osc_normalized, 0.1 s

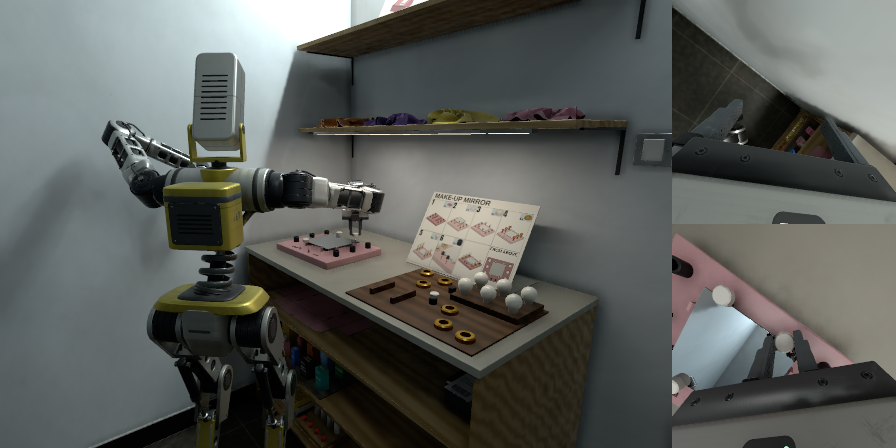R 610 -335 80, 29 2 -96, 9 -100 0, 26. L 393 286 169, 12 32 -94, 94 -34 0, 110. Base. Camera -1018 -482 493, 96 14 -22, 14 -99 -1

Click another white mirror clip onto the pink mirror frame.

[0.000, 0.000, -0.023, 0.000, 0.000, 0.000, 0.99, 0.000, 0.000, 0.000, 0.000, 0.000, 0.000, -1.00, 0.000, 0.000, 0.000]
